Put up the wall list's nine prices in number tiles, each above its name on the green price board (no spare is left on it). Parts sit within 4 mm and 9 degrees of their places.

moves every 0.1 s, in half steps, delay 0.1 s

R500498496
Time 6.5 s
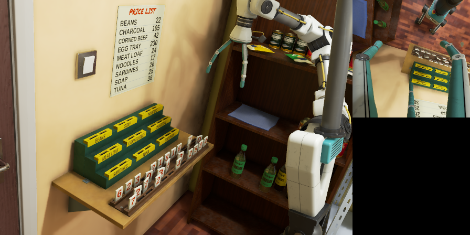C525 R575596564500600500433500426175t500404700i583548700m417548700e662547578

Rt500506500i495497500m505497500
R500500496t500512500i490494500m510494500
Rt500512500i490494500m510494500
Rt500511500i491495500m509495500
Rt500511500i490495500m510495500
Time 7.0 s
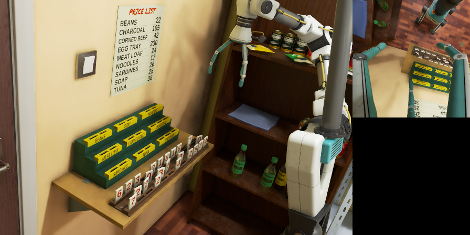C525 R575596564500600500433500426156t500416700i573542700m427542700e662548578

Rt500511500i491495500m509495500
Rt500511500i491495500m509495500
Rt500511500i491494500m509494500
Rt500511500i491494500m509494500
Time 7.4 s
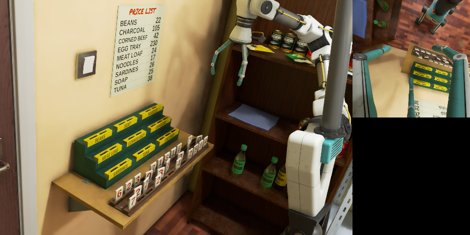C525 R575596564500600500433500426129t500430700i562536700m438536700e662548578

Rt500511500i490494500m510494500
Rt500511500i490495500m510495500
R501496494t500511500i490495500m510495500
Rt500512500i490494500m510494500
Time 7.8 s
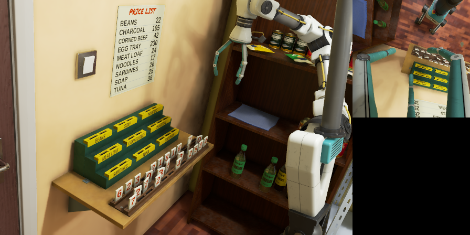C525 R575596564500600500433500426095t500447700i547527700m453527700e662548578

Rt500512500i490494500m510494500
Rt500512500i490494500m510494500
Rt500512500i489494500m511494500
Rt500513500i489494500m511494500
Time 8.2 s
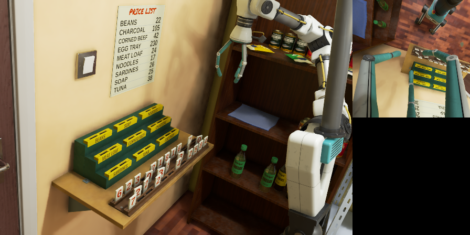C525 R575596563500600500433500426068t500461700i536521700m464521700e662547578

Rt500513500i489494500m511494500
Rt500506500i489493500m511493500
Rt500505500i495497500m505497500
Rt500502499
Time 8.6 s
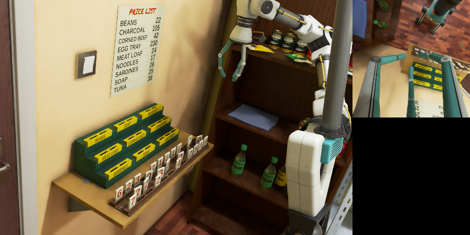C525 R575596563500600500433500426036t500477700i522513700m478513700e662547578

Rt500510498i491495497m509495497 B500502500
Rt500503499i496498499m504498499 B499510500
Rt500507498i490494497m510494497 B497523501
R495496491t500495501i503502501m497502501 B495536501
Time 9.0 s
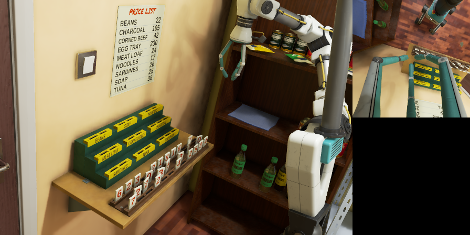C525 R575596563500600499433499426020t500484698i514508698m486508698e661547577

B493548501
B492557502
Ri502501501m498501501 B491563502
B491566502
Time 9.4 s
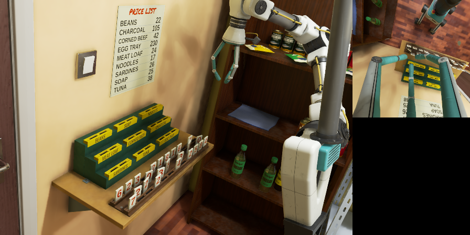C525 R564596547500600500433500426027t500480699i517510699m483510699e649546561

B491566502
B491564502
B491560502
B492554502
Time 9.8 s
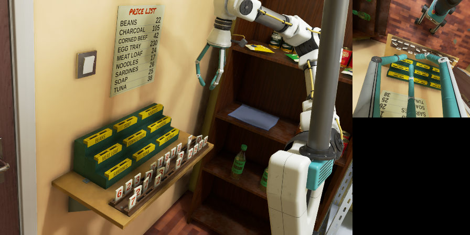C525 R547596523500600500434500425028t500479699i518510700m482510700e634547539

B494545502
B495534501
B497521501
hold
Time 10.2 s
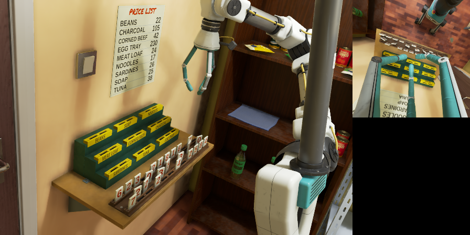C525 R536596507500600500434500425028t500479699i518510700m482510700e624548524

hold
hold
hold
hold
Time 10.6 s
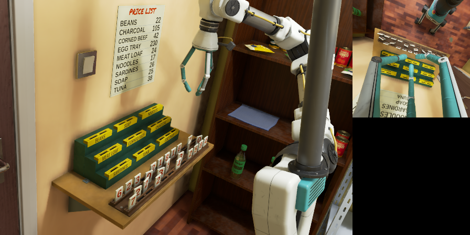C525 R536596506500600500434500425028t500479699i518510700m482510700e623548523

hold
R495498491 B500500500
R495508494502502500500
R494530503506504503500
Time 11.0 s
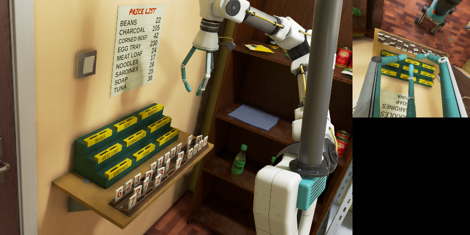C525 R535596506500600500434500425028t500479699i518510700m482510700e622547522

R489562507511508505500e503532528
R483594506515510510500e501550540
R478622499518510514500e504564550
R479638488516510520500e508574553
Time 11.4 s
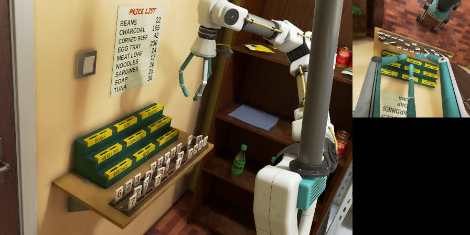C525 R534603507498600504432502427028t500479699i518510700m482510700e622550525

R481642474515506524500e512574551
R487632461511502527500e513574547
R494612452505498526500e517568540
R499586454503498522500e516554530
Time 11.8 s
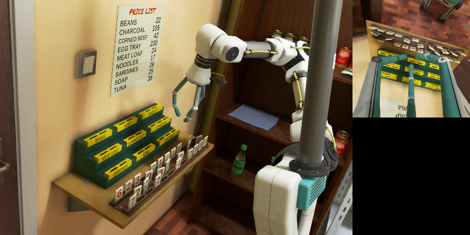C525 R530624506488598513428500430028t500479699i518510700m482510700e623560532

R502556464500498516500e512540521
R501530476e508526513
hold
hold
